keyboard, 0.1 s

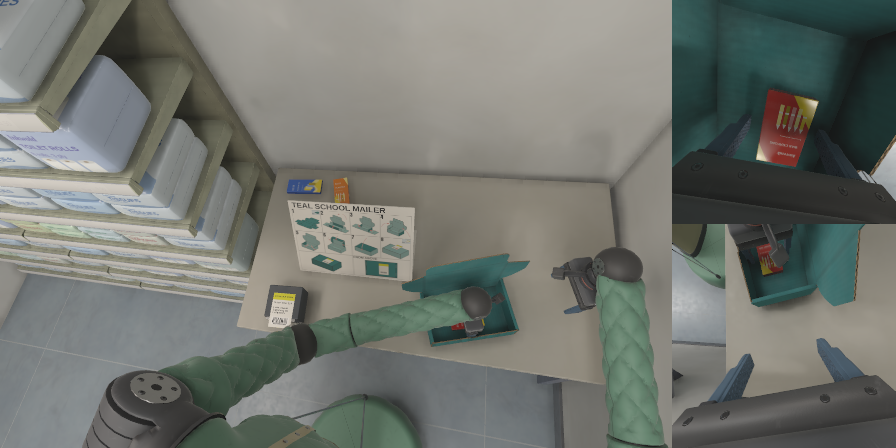R 393 1110 271, -22 98 0, -11 -3 99, 88. L 165 1306 251, 0 100 0, 11 0 -99, 88. Base. Camera 1325, -17 89 42, 98 19 0

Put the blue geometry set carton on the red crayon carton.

L> r24
